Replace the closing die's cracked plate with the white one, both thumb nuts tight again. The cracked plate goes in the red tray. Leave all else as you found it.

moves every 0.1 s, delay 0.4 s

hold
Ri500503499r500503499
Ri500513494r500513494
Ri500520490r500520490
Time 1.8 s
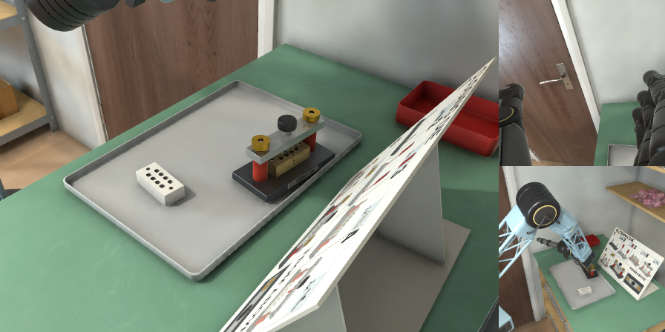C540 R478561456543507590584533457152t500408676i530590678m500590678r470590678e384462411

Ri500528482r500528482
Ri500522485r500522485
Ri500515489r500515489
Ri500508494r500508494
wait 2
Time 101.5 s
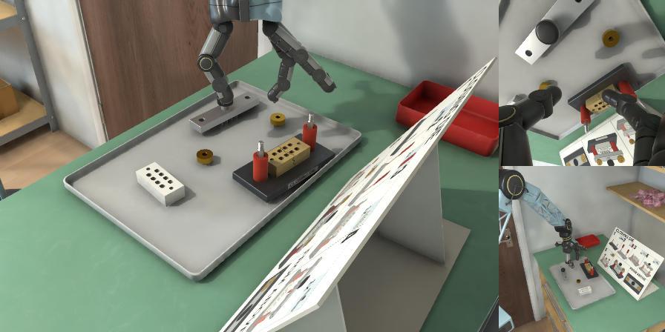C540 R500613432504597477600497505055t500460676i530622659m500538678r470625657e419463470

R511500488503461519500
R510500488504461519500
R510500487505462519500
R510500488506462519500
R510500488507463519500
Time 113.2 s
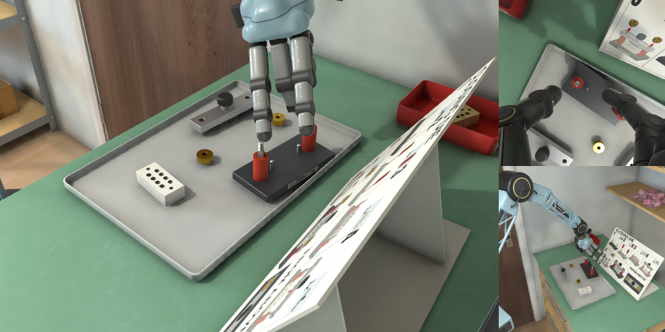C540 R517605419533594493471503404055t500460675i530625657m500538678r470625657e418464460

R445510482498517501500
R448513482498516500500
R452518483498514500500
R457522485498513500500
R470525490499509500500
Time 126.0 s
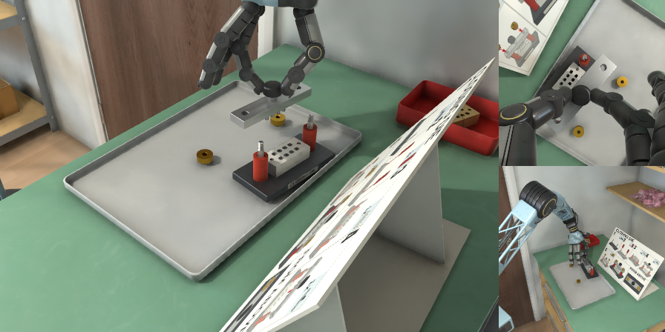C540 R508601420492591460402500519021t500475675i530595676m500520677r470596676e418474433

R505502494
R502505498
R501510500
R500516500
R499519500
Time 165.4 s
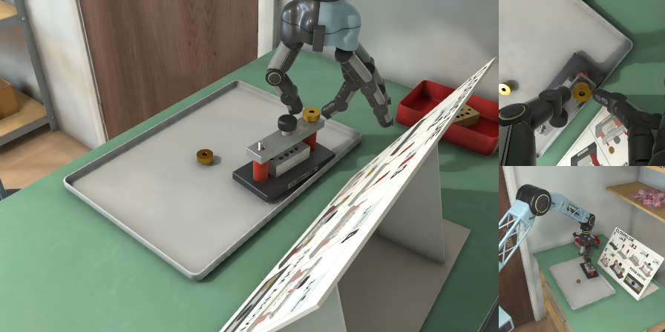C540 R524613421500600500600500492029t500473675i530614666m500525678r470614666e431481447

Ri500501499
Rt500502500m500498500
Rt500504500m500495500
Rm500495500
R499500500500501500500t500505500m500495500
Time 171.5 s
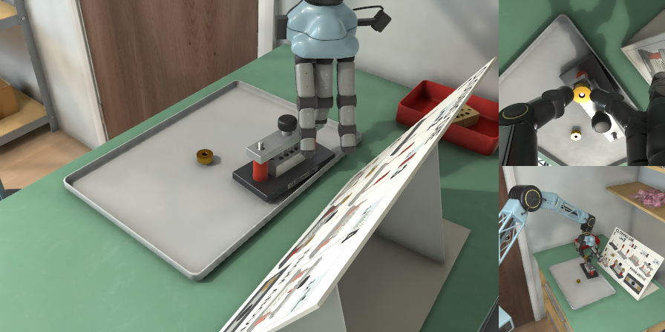C540 R524614421500600501503501400021t500477675i530601675m500521677r470602673e436484463

R500500500t500510496m500484494
Rt500503499i500501500m500494498
R499498500500497500500t500499500m500501500r500501500
R499496500500486500500
R500494500500472500500t500499500i500500501
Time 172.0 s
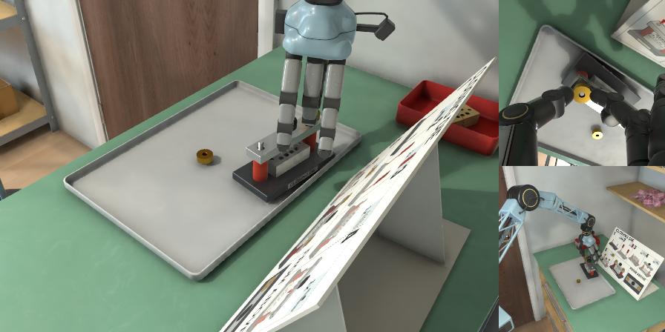C540 R524614421500600500478500402021t500477675i530606672m500521677r470596675e437484466

R500494499501462500500t500499500i500498502m500500499
R500497500501456500500t500497500i500503498m500502500r500505497
R500499499500454500500i500509493r500515491
R500499500500453500500i500510493r500519488
R500500500501453500500i500511492r500519488
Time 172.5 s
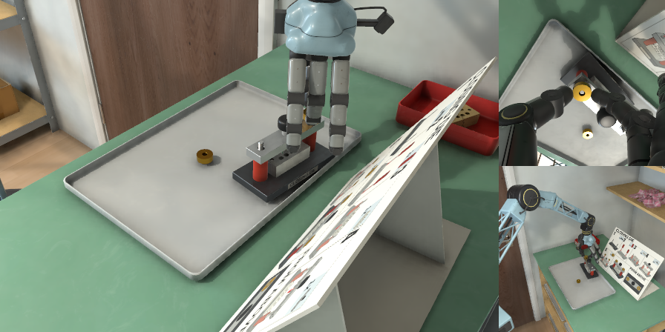C540 R524612421500600500500500400024t500476676i530607671m500523678r470597675e436483464

R500501500501454500500t500499500i500511491r500513491
R500501500501454500500i500509493m500501500r500509493
R499502500500453500500
R499504499500453500500i500505496r500503497
R500504500501457500500
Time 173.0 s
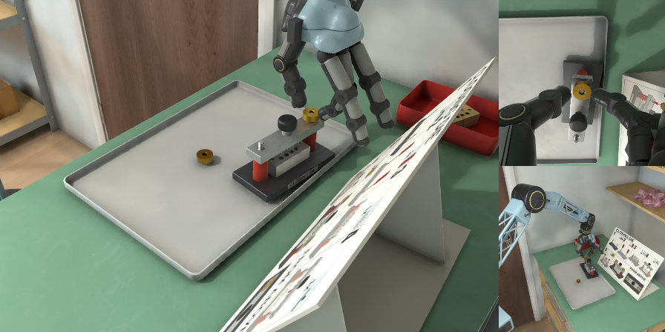C540 R524612421500600500576500435028t500473676i530615665m500524678r470615665e432481453

R501502500501474500500i500501499
R500501500500491500500r500503497
hold
Ri500502498
Rt500501500m500499500r500503497
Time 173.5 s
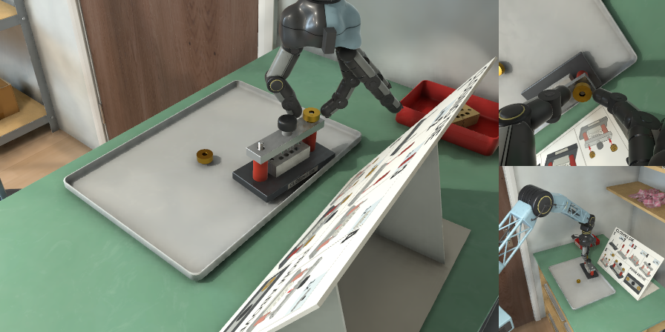C540 R524613421500600500599500517029t500472676i530625657m500525678r470623659e429482443

R500499500t500505500m500496500
R500499500500501500500
Rm500496500
R500500500500501500500t500501500m500499500
Rt500505498i500501499m500492497r500502498
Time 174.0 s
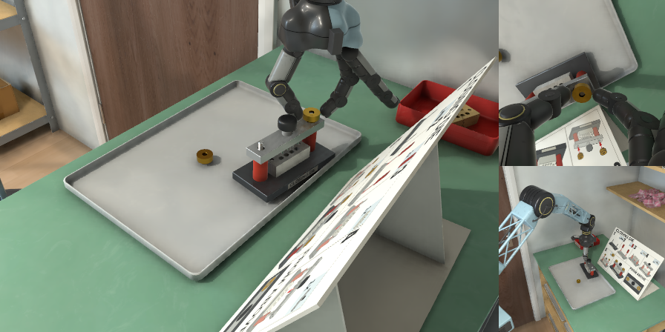C540 R524613421500600500597500524029t500473676i530622659m500525678r470622660e429482442

R500500500500503500500t500510496i500497502m500484494r500498501
R500500500500515500500t500514495i500493506m500479492r500495504
R500500500500528500500i500492506r500493505
R499500500499538500500t500513495i500494505r500495504
R499500500499544500500t500513495i500495504r500497502
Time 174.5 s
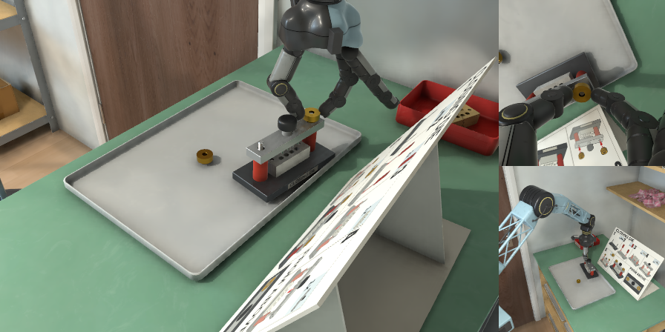C540 R524613421500600500597500523023t500476676i530622660m500522677r470620661e429482442

R500500500500546500500i500494504m500480493r500499500
R500501500500547500500t500512496i500496503
R499502500500547500500t500509498i500499501m500485495
R498504500499547501500t500502500i500504497m500494498r500506496
R497505500500547501500t500500501i500506496m500495499r500509494
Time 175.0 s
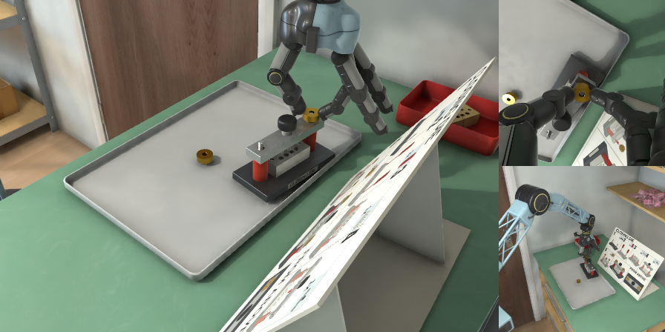C540 R524613421500600500592500461018t500478675i530611668m500520677r470608670e431481449

R498506501500547500500i500505496m500494499r500510493
R498506501499547500500t500501500i500502498m500492498
R499506502499544501500t500502500i500501499m500491497
R500506502500527501500
R500506501500509501500t500503499i500505497m500489496r500504497
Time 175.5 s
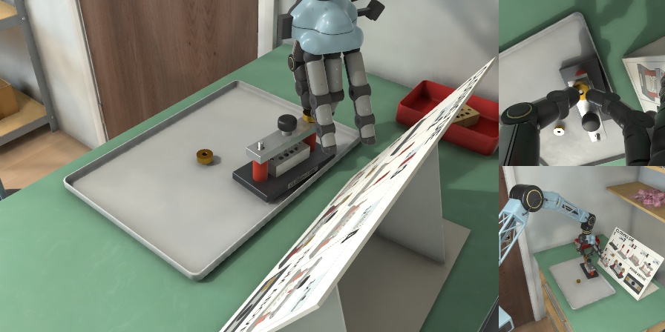C540 R524612421500600501528500404007t500485673i530611668m500515676r470607671e434482459

R499506501500501500500
R499506502500500500500t500504498i500502499m500488495r500503498
Rt500505499i500499500m500487495r500502499
Rt500505498r500503498
Rt500499500i500504497m500494497r500505496
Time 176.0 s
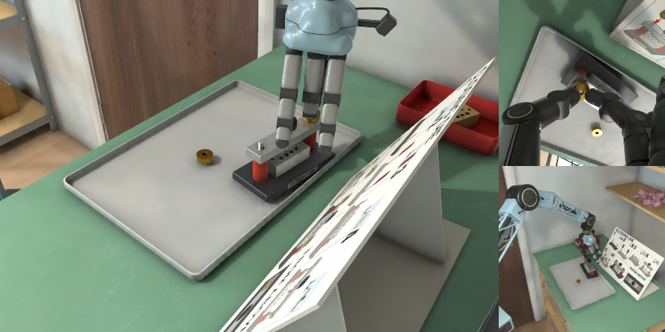C540 R524612421500600500477500403005t500486673i530610669m500514675r470608670e437484466

Rt500487502i500515488m500508501r500510492
R500506502500499501500t500479503i500515489m500519502
R500503502t500476504m500521503r500510491
R500494501t500476504r500508493
R497480500500499500500t500489501i500505496m500506501
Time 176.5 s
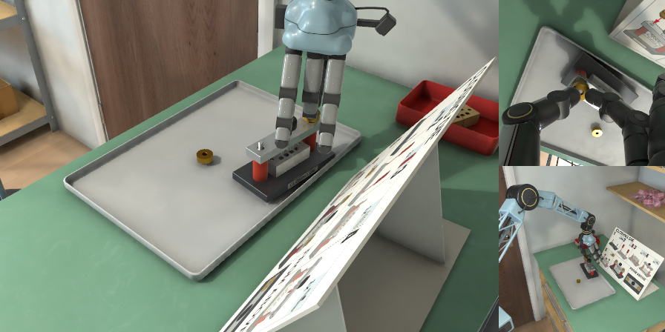C540 R524612421500600500477500403005t500486672i530607671m500514675r470611668e436483466

R488473499500497499500t500497500i500505495
R477476498501495500500t500502500
R463490496501492500500i500504496
R452506494500490500500
R445519494500489501500
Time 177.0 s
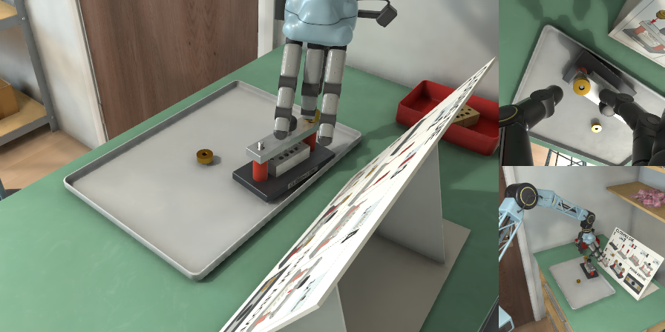C540 R523607421500600500479500402050t500461676i530621661m500534678r470624657e435482467

R444525495500489501500
R446529495500489501500
R452531495500490501500i500505496
R466530497500493500500
R480526498501496500500
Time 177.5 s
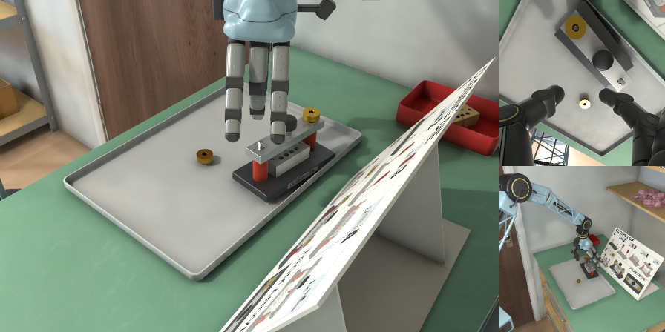C540 R500609419500600500495500400047t500464676i530621660m500534678r470625657e423468465

R491515499i500501499
R497505500500500501500
R500500501
hold
hold
